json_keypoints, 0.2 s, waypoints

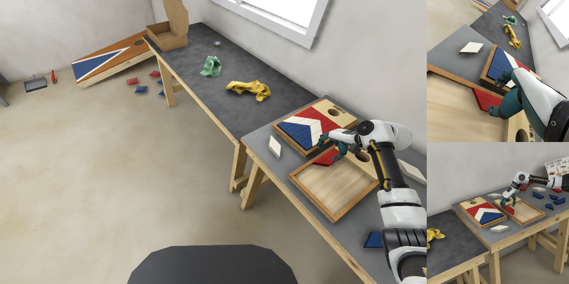R 506 -468 68, 0 0 -100, 92 39 0, 55, tips 15 12 124, 24 81 125, 6 82 125, -10 39 65, -22 40 58. Base. Head -1 50. Camera 70 -8 679, 63 -1 -78, -2 -100 0
{"arm": {"points": [506.9, -468.2, 188.3, 472.0, -482.5, 68.4, 540.9, -453.7, 68.2], "thumb": [15.3, 11.9, 124.1], "index": [24.0, 81.5, 125.3], "middle": [6.5, 81.7, 125.1], "ring": [-9.9, 39.4, 65.1], "little": [-21.6, 39.6, 57.8]}, "base": [0.0, 0.0, 0.000], "head": [-0.023, 0.881]}

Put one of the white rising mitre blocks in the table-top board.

{"arm": {"points": [522.6, -432.1, 188.1, 485.4, -435.7, 68.1, 559.8, -428.1, 68.1], "thumb": [15.4, 11.7, 124.1], "index": [24.0, 81.7, 125.3], "middle": [6.5, 81.9, 125.2], "ring": [-9.9, 39.9, 65.9], "little": [-21.0, 39.7, 58.6]}, "base": [0.0, -0.1, 0.000]}
